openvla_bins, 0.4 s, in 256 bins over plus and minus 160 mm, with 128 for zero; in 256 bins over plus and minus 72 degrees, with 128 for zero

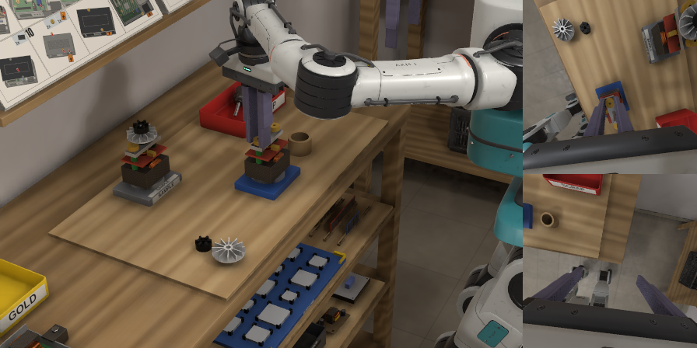R 302 -309 1863, 3 84 54, 46 -49 74, 128. L -6 -69 1650, 2 84 53, -76 -33 56, 19. Base. Camera 955, -3 -84 -54

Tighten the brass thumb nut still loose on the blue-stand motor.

128 128 128 128 128 128 255 128 128 128 130 178 160 21 128 128 128
